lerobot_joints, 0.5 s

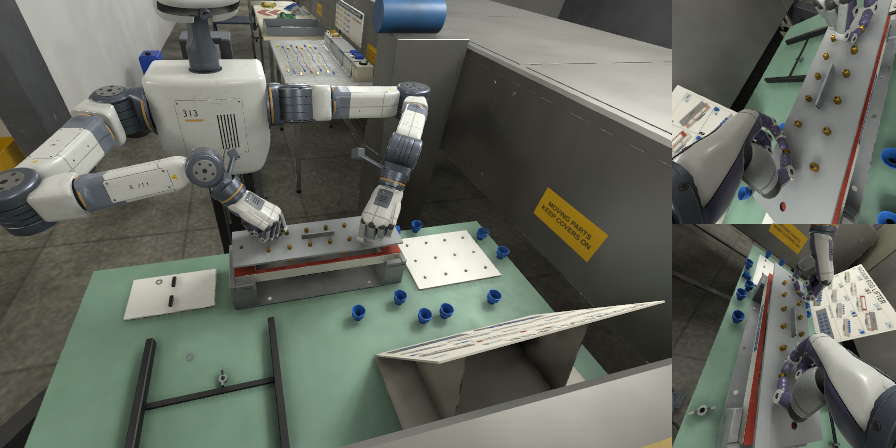R joints 84 20 -84 117 69 -63 30, 398 101 138, 0 0 -100, 34 94 0, 0, tips 18 35 106, 19 55 108, 7 45 63, -10 43 56, -22 42 51. L joints 108 90 -108 120 97 -54 -12, 446 343 138, -1 0 -100, -77 64 0, 0, tips 19 -35 106, 21 -55 108, 6 -45 63, -10 -43 56, -22 -42 51. Torso joints 632. Base. Camera 990 97 690, -73 21 -65, 24 97 5
{"right_j1.pos": 84.0, "right_j2.pos": 19.7, "right_j3.pos": -83.9, "right_j4.pos": 117.0, "right_j5.pos": 69.4, "right_j6.pos": -63.3, "right_j7.pos": 30.1, "right_grip.pos": 0, "right_thumb_x.pos": 17.5, "right_thumb_y.pos": 35.4, "right_thumb_z.pos": 106.1, "right_index_x.pos": 18.6, "right_index_y.pos": 55.2, "right_index_z.pos": 108.2, "right_middle_x.pos": 6.5, "right_middle_y.pos": 44.6, "right_middle_z.pos": 62.9, "right_ring_x.pos": -10.4, "right_ring_y.pos": 43.3, "right_ring_z.pos": 55.6, "right_little_x.pos": -22.0, "right_little_y.pos": 41.9, "right_little_z.pos": 50.8, "left_j1.pos": 108.1, "left_j2.pos": 90.1, "left_j3.pos": -107.7, "left_j4.pos": 120.3, "left_j5.pos": 97.5, "left_j6.pos": -54.3, "left_j7.pos": -11.8, "left_grip.pos": 0, "left_thumb_x.pos": 18.6, "left_thumb_y.pos": -34.9, "left_thumb_z.pos": 105.9, "left_index_x.pos": 20.7, "left_index_y.pos": -54.6, "left_index_z.pos": 108.4, "left_middle_x.pos": 6.4, "left_middle_y.pos": -44.7, "left_middle_z.pos": 62.7, "left_ring_x.pos": -10.1, "left_ring_y.pos": -43.2, "left_ring_z.pos": 55.7, "left_little_x.pos": -21.9, "left_little_y.pos": -41.7, "left_little_z.pos": 50.6, "t1.pos": 631.6, "forward.pos": 0.0, "left.pos": 0.0, "turn_left.pos": 0.0}

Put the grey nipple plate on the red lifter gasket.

{"right_j1.pos": 83.6, "right_j2.pos": 19.6, "right_j3.pos": -85.0, "right_j4.pos": 118.1, "right_j5.pos": 65.8, "right_j6.pos": -63.3, "right_j7.pos": 31.2, "right_grip.pos": 0, "right_thumb_x.pos": 18.1, "right_thumb_y.pos": 44.1, "right_thumb_z.pos": 101.8, "right_index_x.pos": 20.3, "right_index_y.pos": 46.5, "right_index_z.pos": 103.1, "right_middle_x.pos": 6.5, "right_middle_y.pos": 44.6, "right_middle_z.pos": 62.9, "right_ring_x.pos": -10.2, "right_ring_y.pos": 42.8, "right_ring_z.pos": 55.7, "right_little_x.pos": -21.4, "right_little_y.pos": 41.0, "right_little_z.pos": 51.6, "left_j1.pos": 107.0, "left_j2.pos": 91.4, "left_j3.pos": -108.3, "left_j4.pos": 121.4, "left_j5.pos": 96.0, "left_j6.pos": -50.6, "left_j7.pos": -12.7, "left_grip.pos": 0, "left_thumb_x.pos": 20.1, "left_thumb_y.pos": -43.2, "left_thumb_z.pos": 101.7, "left_index_x.pos": 20.8, "left_index_y.pos": -44.9, "left_index_z.pos": 102.2, "left_middle_x.pos": 6.4, "left_middle_y.pos": -44.7, "left_middle_z.pos": 62.7, "left_ring_x.pos": -10.3, "left_ring_y.pos": -43.5, "left_ring_z.pos": 55.4, "left_little_x.pos": -21.3, "left_little_y.pos": -41.3, "left_little_z.pos": 50.9, "t1.pos": 631.7, "forward.pos": 0.1, "left.pos": 0.0, "turn_left.pos": 0.0}
